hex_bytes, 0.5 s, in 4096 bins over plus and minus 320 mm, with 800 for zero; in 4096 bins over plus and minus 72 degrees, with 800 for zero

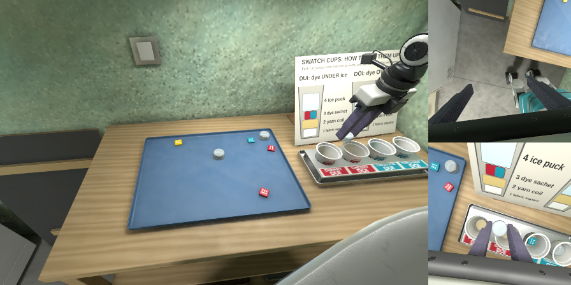R 403 378 446, -5 98 17, 96 0 27, 36. L -373 65 26, 0 100 0, 88 0 47, 128. Base. Head -28 43. Camera 491, 0 68 73, 100 0 0

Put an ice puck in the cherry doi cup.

7698A38227FD7F87FDC04800800800800800800000800800800800800
